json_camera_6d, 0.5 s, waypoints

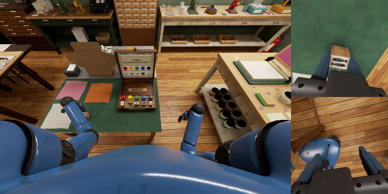R 331 195 804, 0 53 85, 100 0 0, 94. L -532 153 850, 0 53 85, 11 84 -53, 43. Base. Head 0 58. Camera 1657, 0 -53 -85
{"right": {"position": [0.331, 0.195, 0.804], "rotation": [0.001, -0.849, 0.528, 1.000, 0.001, 0.000], "gripper": 0.094}, "left": {"position": [-0.532, 0.153, 0.850], "rotation": [0.994, -0.092, 0.058, 0.109, 0.840, -0.531], "gripper": 0.043}, "base": [0.000, 0.000, 0.000], "head": [0.001, 1.012]}

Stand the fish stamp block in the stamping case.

{"right": {"position": [0.331, 0.195, 0.803], "rotation": [0.001, -0.849, 0.528, 1.000, 0.001, 0.000], "gripper": 0.094}, "left": {"position": [-0.517, 0.118, 0.802], "rotation": [0.984, -0.151, 0.097, 0.180, 0.833, -0.524], "gripper": 0.037}, "base": [0.000, 0.000, 0.000], "head": [0.004, 1.012]}
